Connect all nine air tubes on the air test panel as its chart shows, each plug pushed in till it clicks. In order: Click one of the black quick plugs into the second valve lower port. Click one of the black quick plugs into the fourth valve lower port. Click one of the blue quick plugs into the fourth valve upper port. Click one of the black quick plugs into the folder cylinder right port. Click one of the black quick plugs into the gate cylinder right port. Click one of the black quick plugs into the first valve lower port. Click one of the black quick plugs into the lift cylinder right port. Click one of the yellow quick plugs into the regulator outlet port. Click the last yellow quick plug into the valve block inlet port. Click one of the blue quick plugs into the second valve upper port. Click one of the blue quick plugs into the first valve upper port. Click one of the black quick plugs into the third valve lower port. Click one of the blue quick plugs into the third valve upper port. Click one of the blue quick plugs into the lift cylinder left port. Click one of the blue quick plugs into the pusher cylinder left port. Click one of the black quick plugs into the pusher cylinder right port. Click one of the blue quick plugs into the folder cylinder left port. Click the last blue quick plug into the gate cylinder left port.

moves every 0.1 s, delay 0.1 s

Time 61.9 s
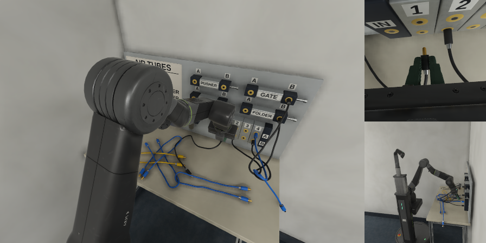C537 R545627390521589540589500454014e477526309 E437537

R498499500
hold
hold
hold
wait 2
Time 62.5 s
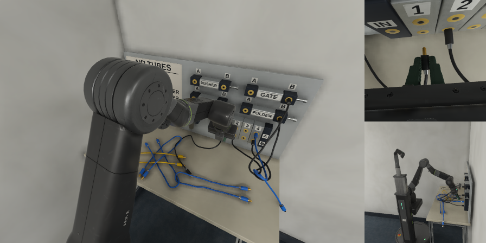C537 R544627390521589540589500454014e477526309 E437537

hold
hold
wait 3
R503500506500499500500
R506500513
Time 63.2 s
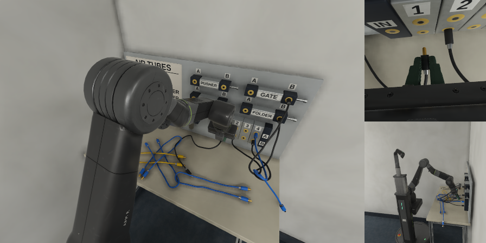C537 R544627390521589540589500454014e477526309 E437537

R506501513500499500500
R504499510
R504498509
R504499510
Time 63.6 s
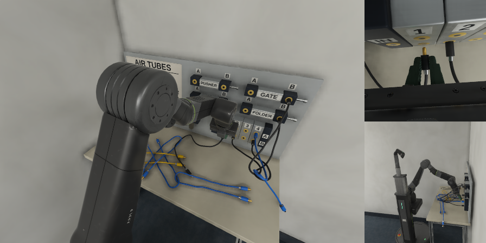C537 R547627395520589540589500455014e479529313 E437537

R505499511
R506499512
R504499510
R504499509
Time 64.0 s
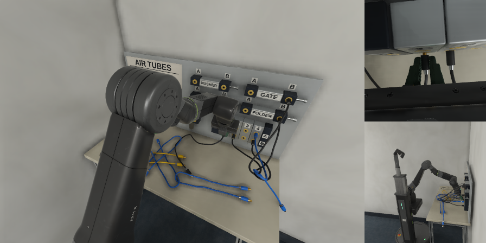C537 R549627399519590539589500455014e481532316 E437537

hold
hold
hold
R500499501
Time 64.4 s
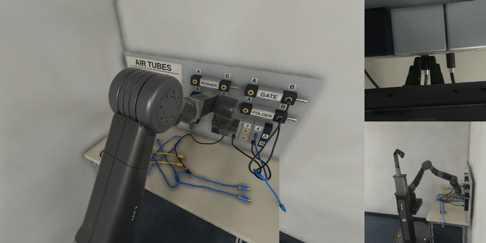C537 R549627400519590538589500455014e481533317 E437537

R498499497
R497499496502500499500
hold
hold
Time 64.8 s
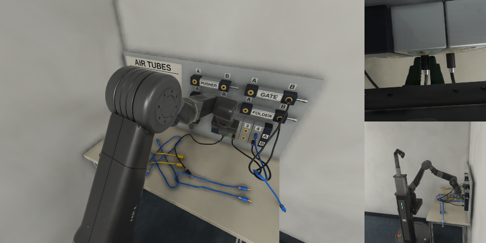C537 R549627399521589541589500455014e480531315 E437537

R498498496499500500519
hold
hold
hold
hold
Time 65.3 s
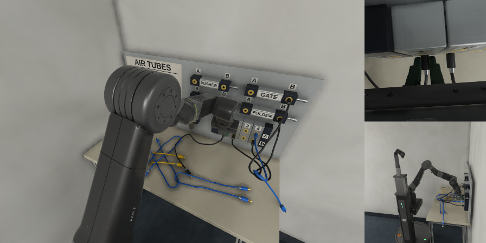C537 R549627399521589541589500455014e480531315 E437537

R498499499
R498499499
R495488492
R490476483500501500500
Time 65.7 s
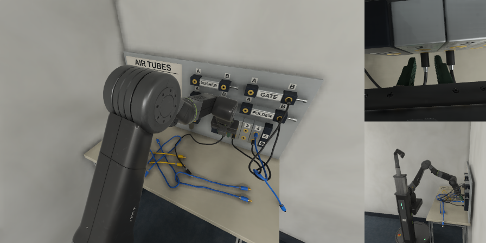C537 R548627398521589540589500455033e480531315 E437537

R480467473500506500500
R470469468500512500500
R462484470500521500500
R459501476499528501500
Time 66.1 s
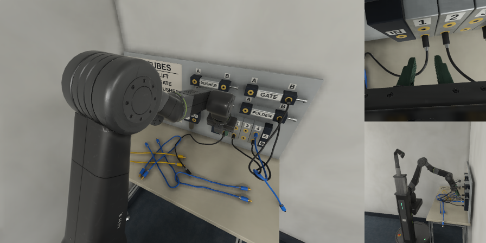C537 R541615388524589538585500447033e471522303 E437537

R462509481499530501500
R467509482500531500500
R471508483500532500500
R473507484500532501500
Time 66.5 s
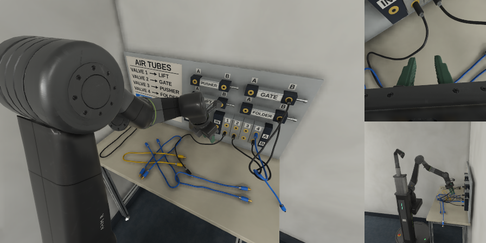C537 R525617379537590524555500416033e461517298 E437537

R475507486500531501500
R477506486500531501500
R478506487500531501500
R478505487500531501500
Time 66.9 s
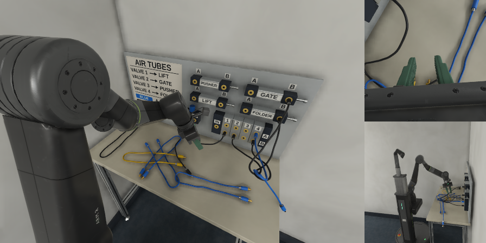C537 R515620373544590505511500401033e456517300 E437537

R478505487500531501500
R479506488500531500500
R482512489500532500500
R485519491500531501500
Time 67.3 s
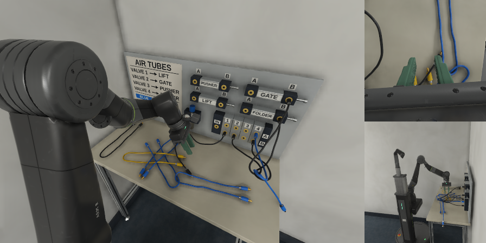C537 R506623367541590485466500406033e454519305 E437537

R491526494500529501500
R495529496500526501500
R498526497500521501500
R499519498500516500500
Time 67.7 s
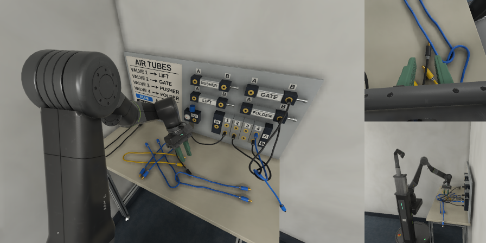C537 R501633365530590470429500429033e456525315 E437537

R499509499500509500500
hold
R499499499
hold
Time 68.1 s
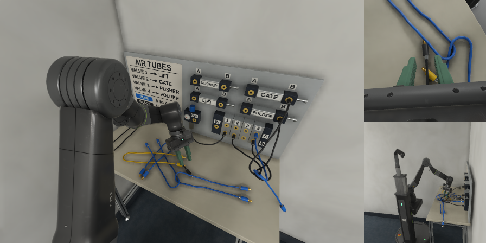C537 R501638364525590465419499441033e457528319 E437537

R500500499501499500491
R500504500504499502500
R499508499507499505500
R499513499510499508500
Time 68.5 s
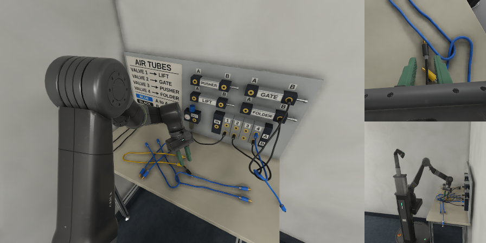C537 R501639364524592468420500440024e458527318 E437537

R500516498511498509500
R500518499508498506500
R500518498504499503500
R500516499502500501500
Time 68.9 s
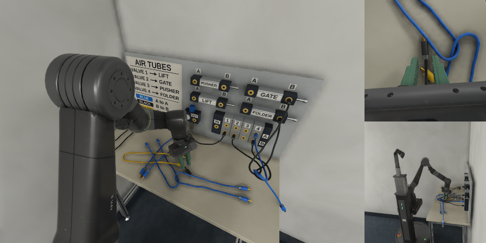C537 R501646364514597481421499438024e460526316 E437537

R500512498
R500506498
hold
hold
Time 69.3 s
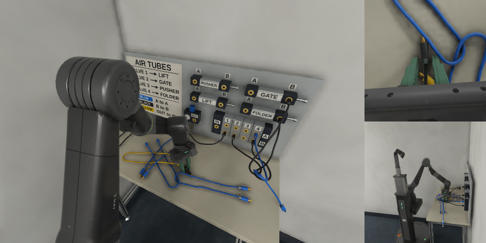C537 R501651364513598482421500438024e462528318 E437537

hold
R502499496
R505498492
R506498490
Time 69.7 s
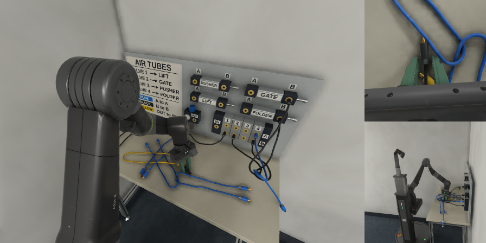C537 R502651363513598482421500438024e462528318 E437537

R506498491
R503499495
hold
R499500499
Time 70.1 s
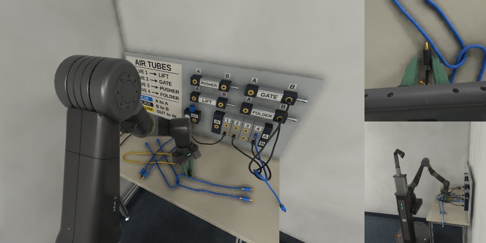C537 R504651360513598482421500438024e463527316 E437537

hold
hold
hold
R502499497
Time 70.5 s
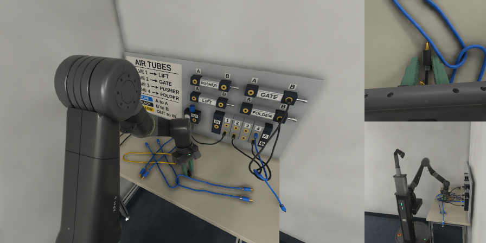C537 R504651360513598482421500438024e463527316 E437537

R503499495
hold
hold
hold
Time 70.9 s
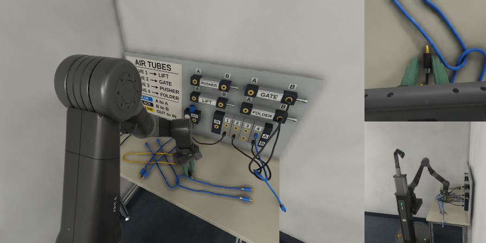C537 R505651359513598482421500438024e463526316 E437537

R500500499500500500477
hold
hold
hold
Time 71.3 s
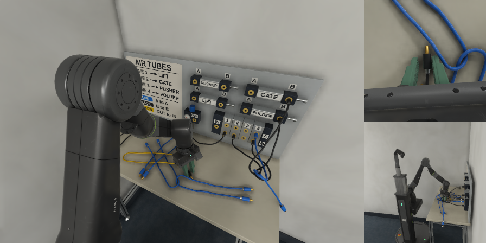C537 R505651359513598482421500438024e463526316 E437537

hold
hold
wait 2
R499486501500499499500
R499472503500497499500
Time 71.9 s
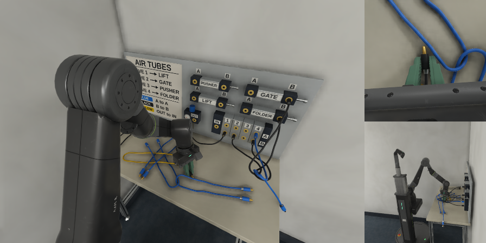C537 R505651359513598482421500438014e463526316 E437537

R497458508499492499500
R497451514499486499500
R497447518499481499500
R500448519498478499500
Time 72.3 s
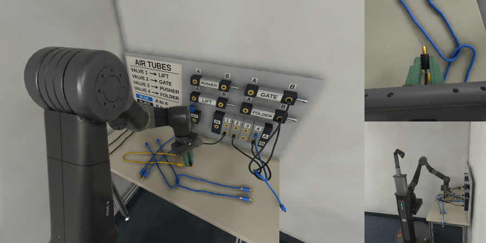C537 R504635362517597483429500429014e459521308 E437537

R505454517498475498500
R509462515499472497500
R513470512499470497500
R516476509499470497500
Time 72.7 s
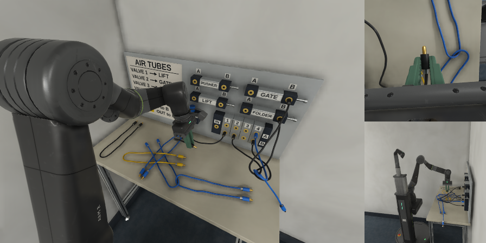C537 R506615370525596489460500408014e456518302 E437537

R517479508500470497500
R516480508500470497500
R516480508500470497500
R516479509501470497500
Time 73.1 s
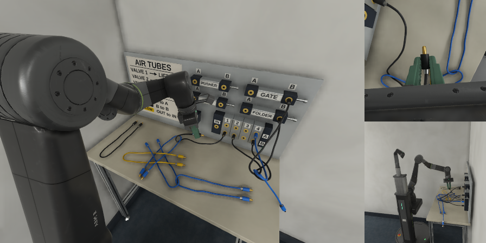C537 R514606374531595501504500400014e457516297 E437537

R516479509501470497500
R515480508501469497500
R514480508502469497500
R514479508502470497500
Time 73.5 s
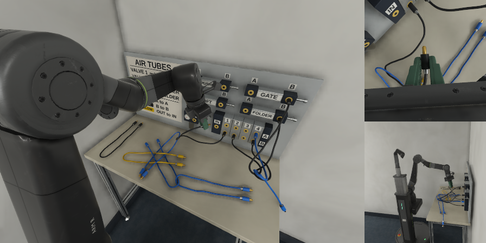C537 R521597378531594516547500412014e458515293 E437537

R514479509502470498500
R514481511502471498500
R517490519502476498500
R519499528501483499500
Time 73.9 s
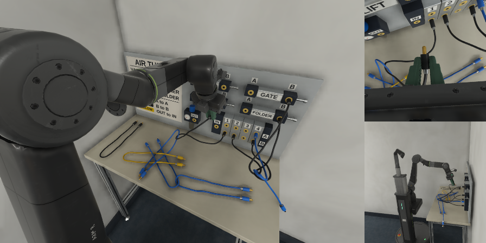C537 R527589383523592532580500441014e460514291 E437537

R516506529501491500500
R511507522
R505504511
R501501503500500499500
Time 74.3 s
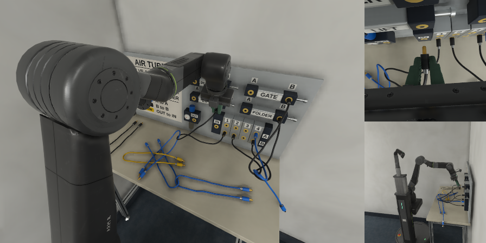C537 R534590394518591536589500454014e467519300 E437537

hold
hold
hold
hold
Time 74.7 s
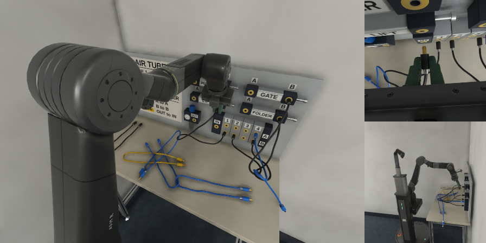C537 R535591395519591536589500454014e467520301 E437537

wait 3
R501498505500499501500
R504498511500498501500
R505499512
R504499509
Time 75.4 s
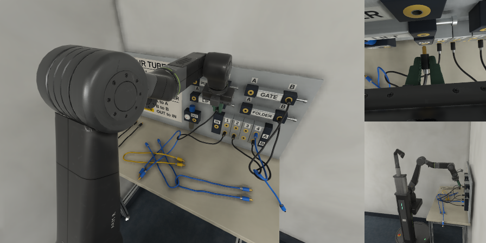C537 R536590397518591536589500455014e469521304 E437537

R503499507
R503498506
R501499503
hold
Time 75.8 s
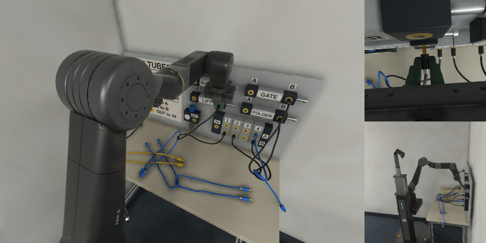C537 R538590401518591536590500456014e470523307 E437537

R499498500
hold
R500498501
R503498507
